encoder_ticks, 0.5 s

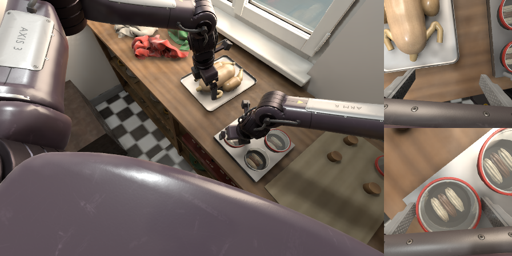R joints 87 25 -117 105 -53 -22 140, 447 -49 44, 25 11 -96, 42 -91 0, 110. L joints 102 30 -114 87 -63 9 102, 562 119 160, 12 -12 -99, -73 -68 0, 110. Torso joints 748. Base. Camera 117 22 660, 44 16 -89, 34 -94 0
3043,2338,719,3247,1442,1794,3644,110,3213,2384,753,3043,1332,2154,3211,110,748,0,0,2048

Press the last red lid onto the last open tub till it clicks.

3099,2365,758,3304,1376,1831,3687,110,3214,2385,753,3044,1331,2154,3212,110,748,0,0,2048
